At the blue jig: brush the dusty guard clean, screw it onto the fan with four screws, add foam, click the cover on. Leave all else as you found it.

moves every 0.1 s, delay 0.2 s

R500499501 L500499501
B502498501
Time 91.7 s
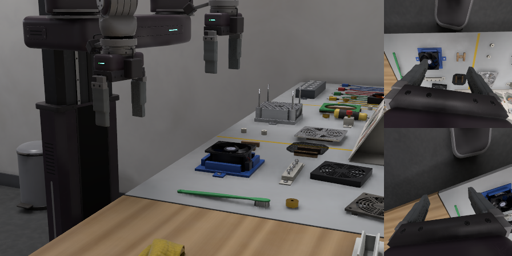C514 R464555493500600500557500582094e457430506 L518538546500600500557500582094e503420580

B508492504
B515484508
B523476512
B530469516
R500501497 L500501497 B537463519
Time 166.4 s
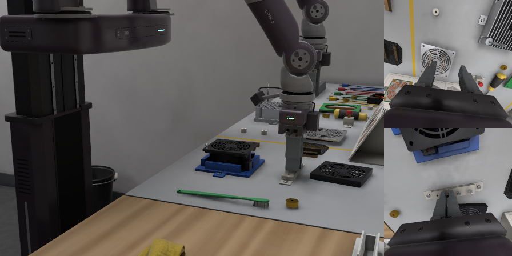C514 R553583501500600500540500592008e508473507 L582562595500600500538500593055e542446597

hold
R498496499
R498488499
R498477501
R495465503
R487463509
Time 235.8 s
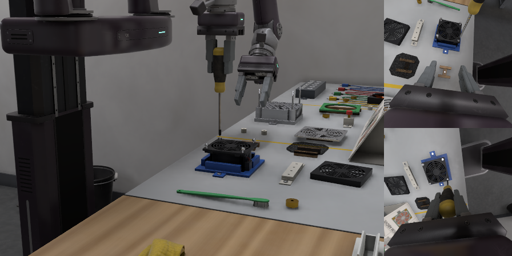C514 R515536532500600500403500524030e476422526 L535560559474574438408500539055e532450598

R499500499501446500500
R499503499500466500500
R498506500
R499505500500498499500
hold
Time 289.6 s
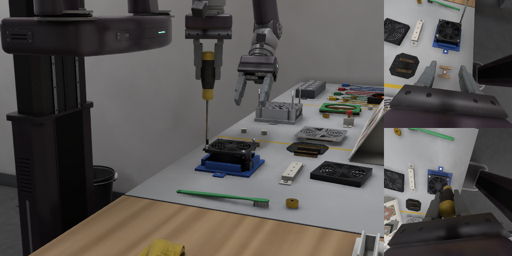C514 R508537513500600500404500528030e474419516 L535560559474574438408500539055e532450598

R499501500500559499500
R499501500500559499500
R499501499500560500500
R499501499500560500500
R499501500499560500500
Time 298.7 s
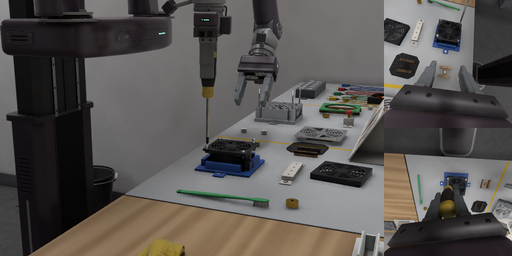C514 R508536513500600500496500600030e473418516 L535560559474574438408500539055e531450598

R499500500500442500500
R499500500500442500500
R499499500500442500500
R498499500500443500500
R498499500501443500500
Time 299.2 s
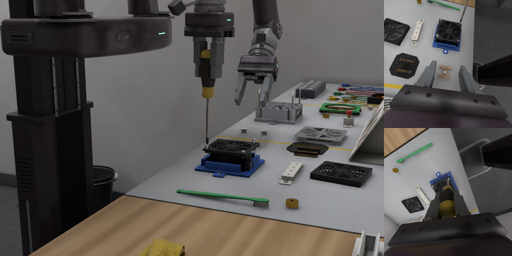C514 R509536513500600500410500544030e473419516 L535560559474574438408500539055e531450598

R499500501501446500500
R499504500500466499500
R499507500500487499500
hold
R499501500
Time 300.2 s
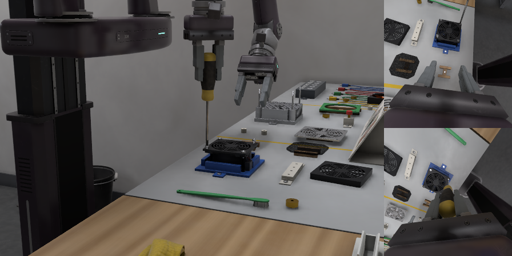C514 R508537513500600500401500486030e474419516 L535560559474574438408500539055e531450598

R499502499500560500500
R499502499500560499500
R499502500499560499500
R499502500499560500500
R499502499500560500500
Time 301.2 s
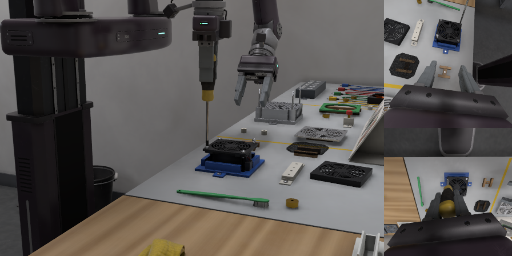C514 R508538513500600500543500590030e475420516 L535560559474574438408500539055e531450598

R499502500500560499500
R499502500500560499500
R499502500500560499500
R499502500500559499500
R499502500500560499500
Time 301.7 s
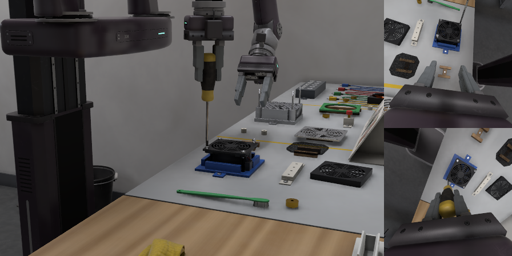C514 R508538513500600500600500503030e475420516 L535560559474574438408500539055e531450598

R499502500500560499500
R499502500499560500500
R499502500499559500500
R499502500500555499500
R498500499500532499500
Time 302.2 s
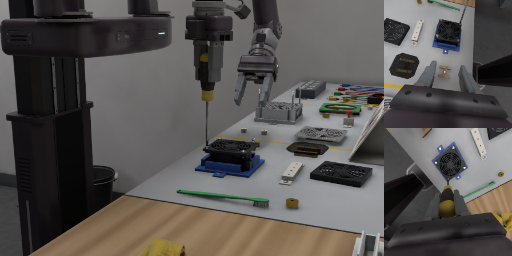C514 R508538513499600500550500413030e475420516 L535560559474574438408500539055e531450598

R499498499500507499500
R499495500
R499492500499495500500
R499494500500476500500
R499497500500455500500
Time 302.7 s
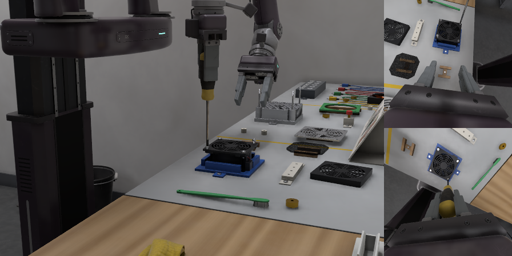C514 R508536513500600500529500404030e473419516 L535560559474574438408500539055e531450598

R499499500500445500500
R499500500501442500500
R499500499501442500500
R499500499500443500500
R499499500500443500500
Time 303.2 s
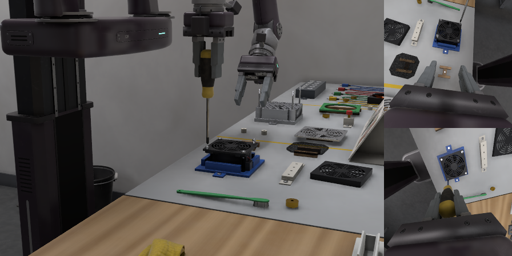C514 R508536513500600500595500469030e473418516 L535560559474574438408500539055e531450598

R499499500500442500500
R499499500500442500500
R499500500500443500500
R499500500500443500500
R499499500500442500500
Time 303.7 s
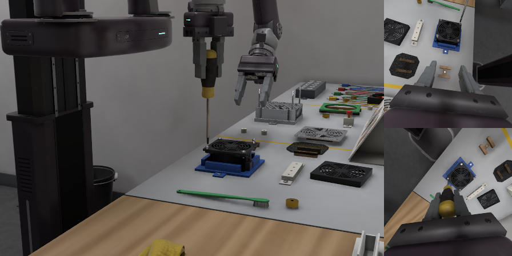C514 R508536513500600500573500568030e473418516 L535560559474574438408500539055e531450598

R499499500500442501500
R499499500500442501500
R499500500501443500500
R499500500501442500500
R498499500500442500500
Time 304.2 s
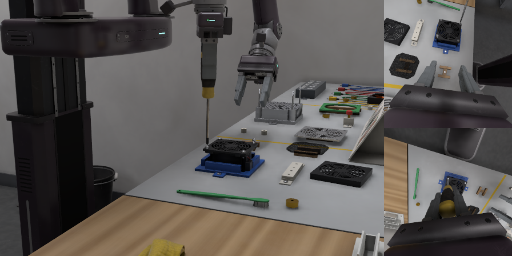C514 R509536513500600500485500599030e474419516 L535560559474574438408500539055e531450598

R498499500500442499500
R499499501500443499500
R499500500500443500500
R499499500500442500500
R499500500500446500500
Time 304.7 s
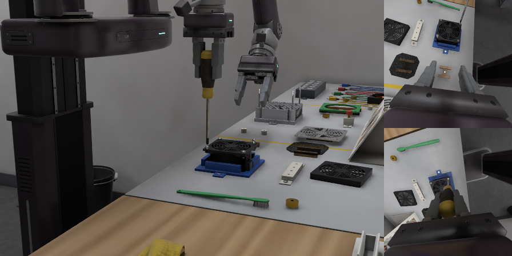C514 R508536513500600500403500525030e474419516 L535560559474574438408500539055e531450598

R499503500500466500500
R498506500500487500500
R499505500
R499502500
hold
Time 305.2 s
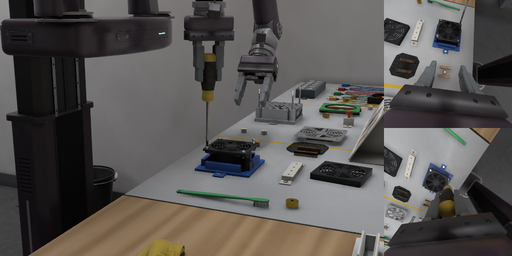C514 R508538513500600500404500473030e475420516 L535560559474574438408500539055e531450598

hold
R499502499500525500500
R499502499500549499500
R499502500500559499500
R499502500500559499500
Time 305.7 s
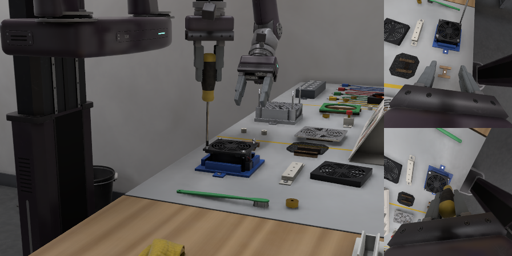C514 R508538513500600500400500507030e475420516 L535560559474574438408500539055e531450598

R499502500500559500500
R499502499500560500500
R499502500500560499500
R499502500500560499500
R499502500500560499500
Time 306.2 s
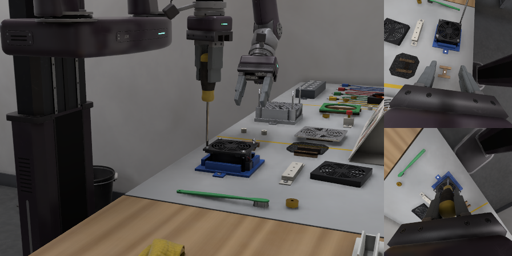C514 R508538513500600500459500591030e475420516 L535560559474574438408500539055e531450598

R499502499500560500500
R499502499500560500500
R499502500500559499500
R499502500499560499500
R499502500499560499500
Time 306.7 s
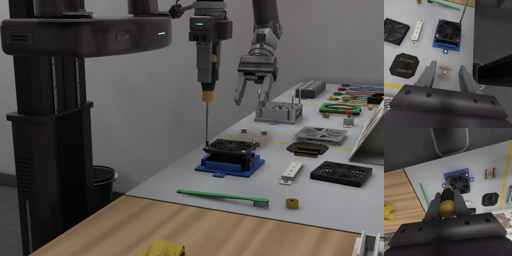C514 R508538513499600500562500579030e475420515 L535560559474574438408500539055e531450598

R499502500500560499500
R499502499500559499500
R499502499500560499500
R499502500499560499500
R499502500499560499500
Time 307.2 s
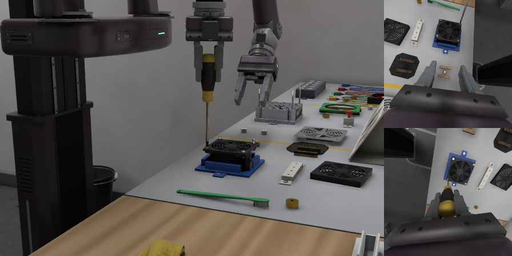C514 R508538513499600500598501482030e475420515 L535560559474574438408500539055e531450598

R499502500499560499500
R499502500500560499500
R499501499500555499500
R499500499500531499500
R499498500499507499500
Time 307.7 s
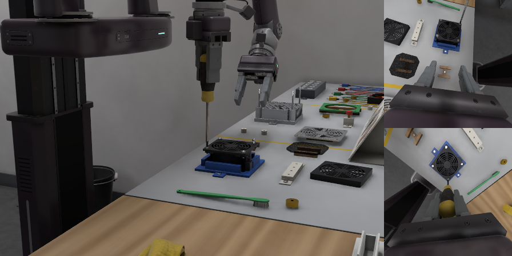C514 R508538513500600500532500405030e475420515 L535560559474574438408500539055e531450598

R499495500499498500500
R499492500500495500500
R499494500500478500500
R499498500500459500500
R499499500500450500500
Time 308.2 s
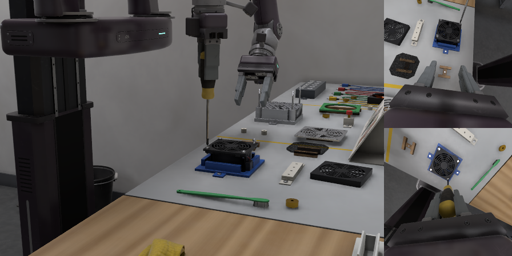C514 R508536513500600500540500408030e473418516 L535560559474574438408500539055e531450598

R499499500501448500500
R499500500501447500500
R498500499500447500500
R498499499500447500500
R499499500501448500500
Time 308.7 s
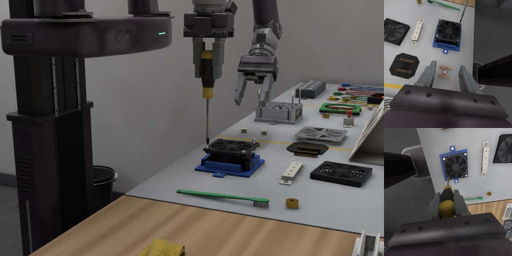C514 R508536513500600500598500480030e473419516 L535560559474574438408500539055e531450598

R499500500501448500500
R499500500500447500500
R499499500500447500500
R499499500500447500500
R499499500500448500500
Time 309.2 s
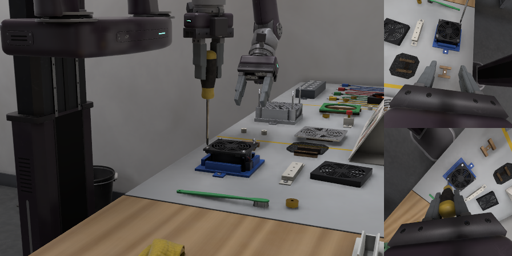C514 R508536513500600500571500570030e474419516 L535560559474574438408500539055e531450598

R499500500500448500500
R499500500500447500500
R499500500500451500500
R499503500500469500500
R499506500500488500500
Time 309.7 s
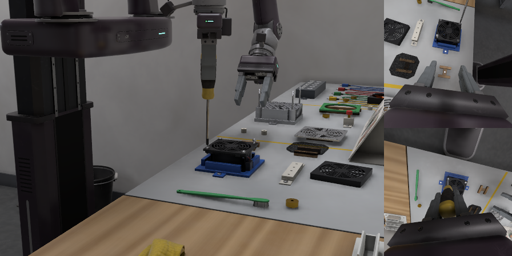C514 R508537513500600500484500599030e474419516 L535560559474574438408500539055e531450598

R499504500
hold
hold
R498502499500523500500
R498502499500545499500
R498502500500554499500
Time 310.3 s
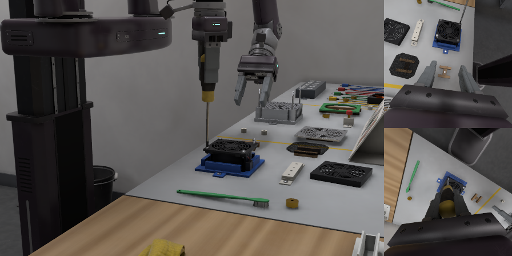C514 R508538513500600500476500597030e475420516 L535560559474574438408500539055e531450598

R499502500500555500500
R499502499500555500500
R498502499500555500500
R498502500500555500500
R498502500500556500500
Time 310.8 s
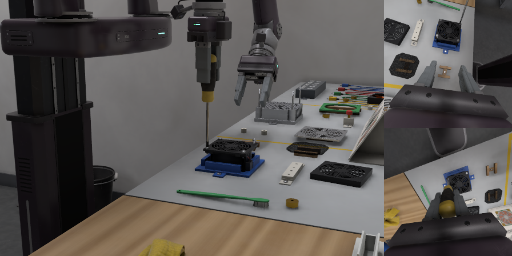C514 R508538513500600500567500574030e475420515 L535560559474574438408500539055e531450598

R498502500499556499500
R499499500500500500500
hold
hold
hold
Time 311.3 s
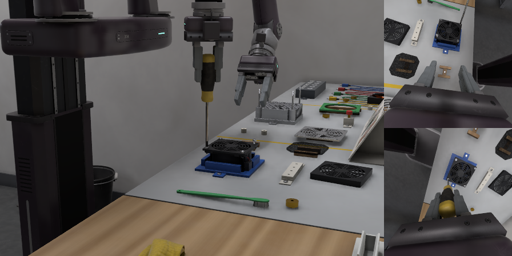C514 R508538513499600500595500532030e475420515 L535560559474574438408500539055e531450598

hold
R498499500500501500500
R499499500500503500500
R499499500501506501500
hold
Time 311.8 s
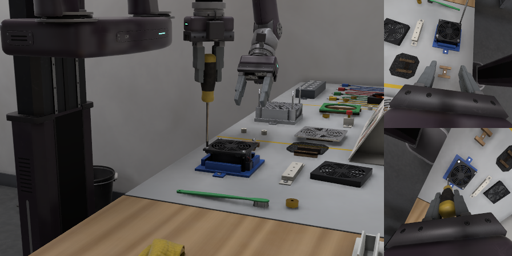C514 R508538513500600500595500533030e475420515 L535560559474574438408500539055e531450598

hold
hold
R498496500499500499500
R498493501
R498491501
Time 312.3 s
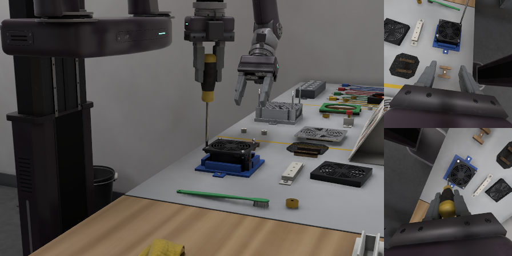C514 R508538513499600501596501528030e475419515 L535560559474574438408500539055e531450598

R499492500500496500500
R504495502500477500500
R509498504501457500500
R512499505501448500500
R511499506500446499500
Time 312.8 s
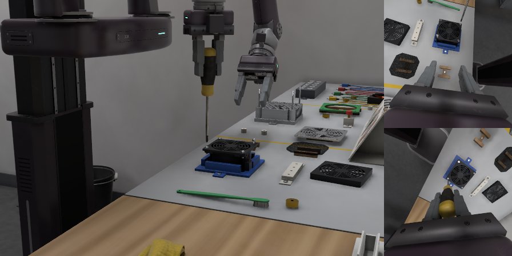C514 R509535514500600500587500549030e474418516 L535560559474574438408500539055e531450598

R511499506500445499500
R510499505500445500500
R511499505500445500500
R511499506501445500500
R511499506501445499500
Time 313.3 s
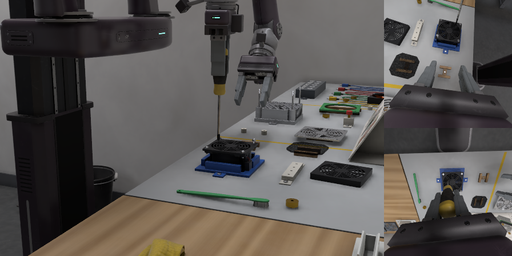C514 R516535517500600500505500600030e477420518 L535560559474574438408500539055e531450598

R510498505500445499500
R510499505500445500500
R511499506500445500500
R510499506500445499500
R510498505500445499500
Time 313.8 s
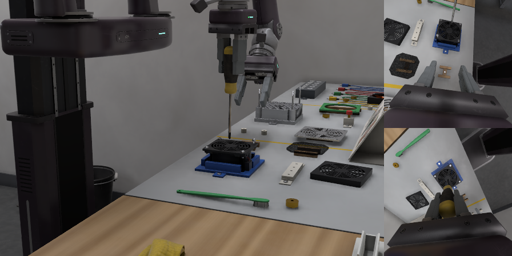C514 R522535520499600500417500556030e481422520 L535560559474574438408500539055e531450598

R510499505500445500500
R510499505501445500500
R510499505501445500500
R510499505500445499500
R511498505500445499500
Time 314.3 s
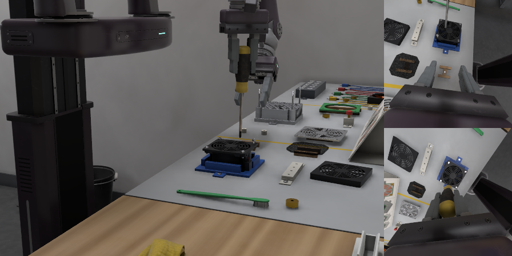C514 R528534522500600500405500468030e483424521 L535560559474574438408500539055e531450598

R509499505501449500500
R506499503501468500500
R501499501500488499500
hold
R498499499500500500500
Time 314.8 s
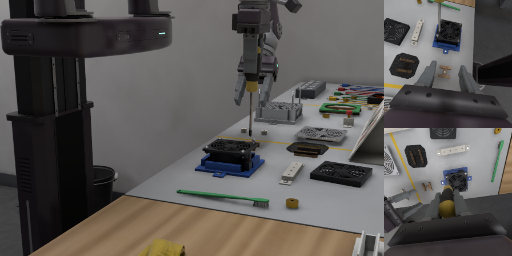C514 R533534525500600500466500406030e486426522 L535560559474574438408500539055e531450598

hold
R499499500
hold
hold
hold
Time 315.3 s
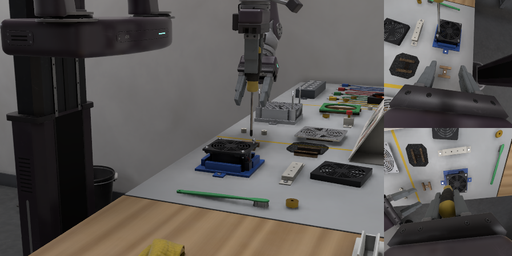C514 R533534525500600500467500406030e486426522 L535560559474574438408500539055e531450598

R501501499
R504503499
R503502499
R501501500
R499502500
R498504500
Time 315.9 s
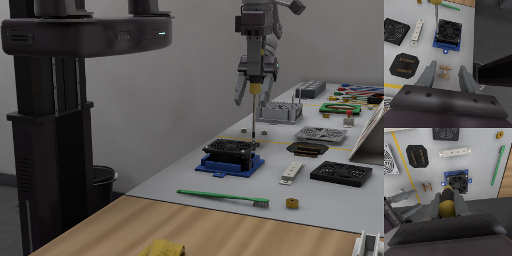C514 R535536525500600500467500406030e487427522 L535560559474574438408500539055e531450598

R498503500
R498503500501503500500
R499503500501523500500
R499503500501546500500
R499503500500557500500
